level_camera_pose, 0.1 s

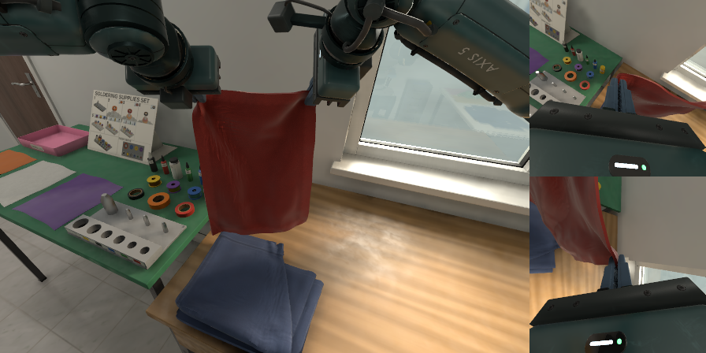R 84 113 415, -12 69 71, 5 -71 70, 3. L -118 110 412, 0 54 84, 100 -1 0, 3. Base. Head 0 34. Camera 1360, 0 57 82, 100 0 0
R521528354488569571505429570003 L470528353500554584600499500003 B500500500 E500500

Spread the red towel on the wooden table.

R521528354488569571505429570000 L471528353500554584600499501000
